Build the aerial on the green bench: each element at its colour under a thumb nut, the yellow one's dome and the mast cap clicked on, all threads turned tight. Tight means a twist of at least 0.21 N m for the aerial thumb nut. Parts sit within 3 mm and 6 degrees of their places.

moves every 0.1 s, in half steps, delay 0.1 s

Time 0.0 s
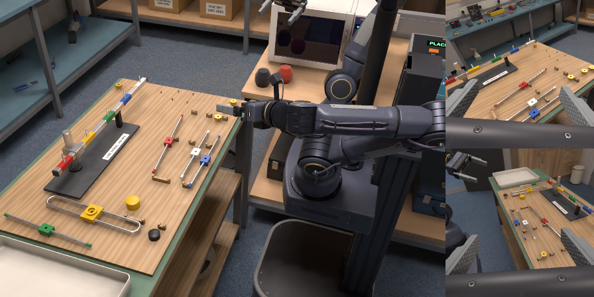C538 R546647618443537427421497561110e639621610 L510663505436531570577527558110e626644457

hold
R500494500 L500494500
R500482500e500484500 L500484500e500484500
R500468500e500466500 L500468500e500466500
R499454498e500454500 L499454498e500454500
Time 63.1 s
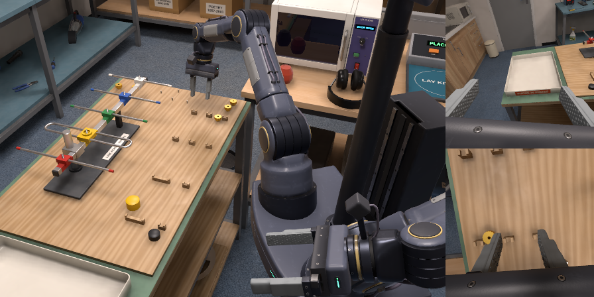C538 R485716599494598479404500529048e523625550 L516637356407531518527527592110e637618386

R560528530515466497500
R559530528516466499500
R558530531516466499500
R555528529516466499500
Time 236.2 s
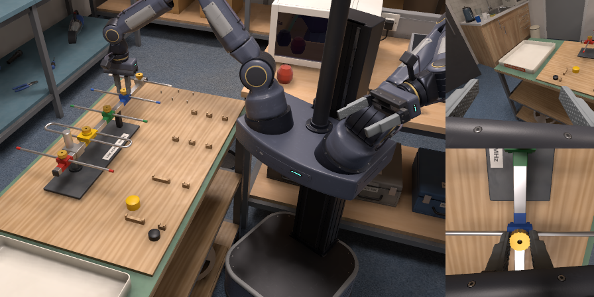C538 R414708594500600500405500531025e480607591 L572637447410531468476527593110e661618535

hold
hold
R503500501500542500500
R503500501500574500500
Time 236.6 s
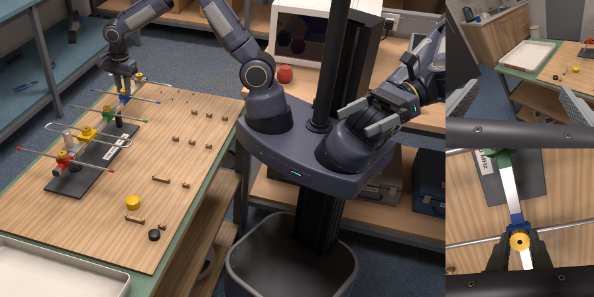C538 R414708594500600500409500543025e480607591 L572637447410531468476527593110e661618535

R503500501500560500500
hold
R502500499500508500500
hold
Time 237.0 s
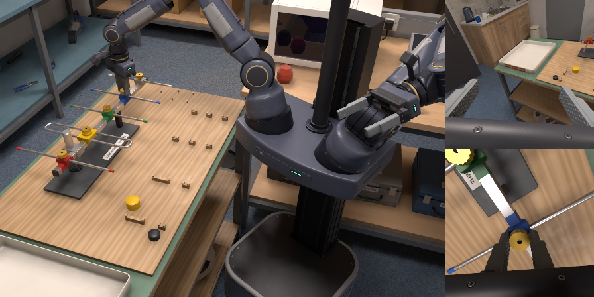C538 R414708595499600500429500571026e480607589 L572637447410531468476527593110e661618535

hold
R502498499500504500515
hold
R502496499
hold
R502496499500502500500
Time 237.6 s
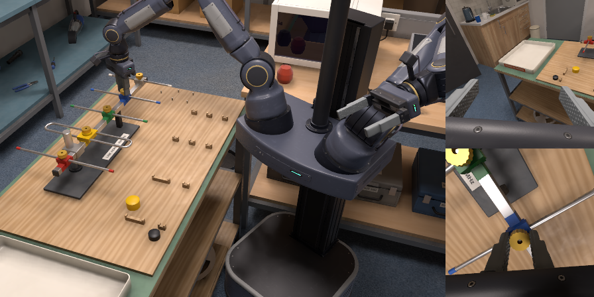C538 R414708594500600500430500571033e480607589 L572637447410531468476527593110e661618535

hold
hold
hold
R503478493
R505456482497500502500
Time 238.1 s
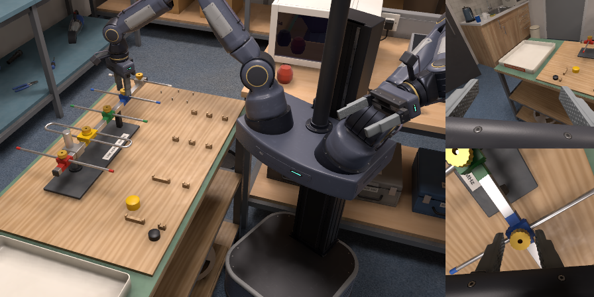C538 R414707594500600500430500572041e480607589 L572637447410531468476527593110e661618535

R509456449491496508500
R517470415485494514520
R521484396483494518500
R522490390481494519500
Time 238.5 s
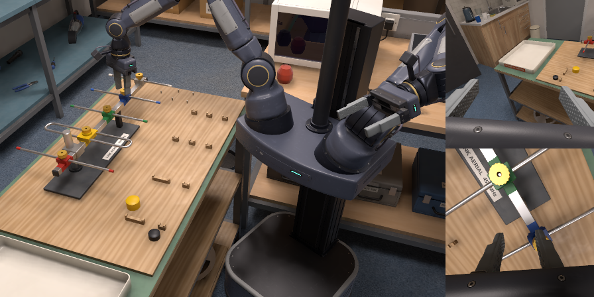C538 R416700582493599493428500570041e486602588 L572637447410531468476527593110e661618535

R521494386479494519500
R521494386479494519500
R521494386479494519500
R522494388479494519500
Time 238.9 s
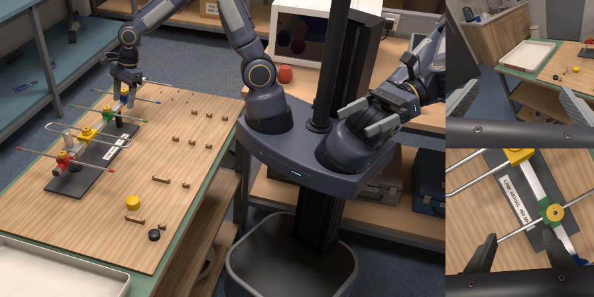C538 R420699559480596478426500567061e493597587 L572637447410531468476527593110e661618535

R521496386478494517500
R522496388478494517500
R522498388478494517500
R524502389479494519500
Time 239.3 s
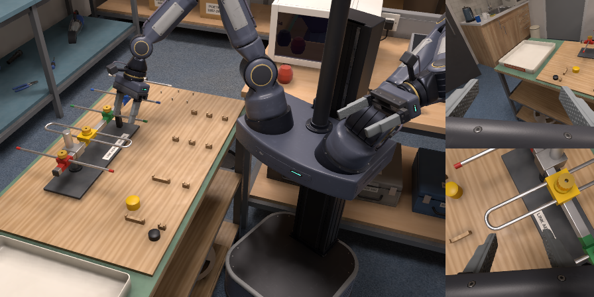C538 R424698536470588463423500564061e495596586 L572637447410531468476527593110e661618535

R524510387478494517500
R522518390479494516500
R521524396479494516500
R522532398479494516500
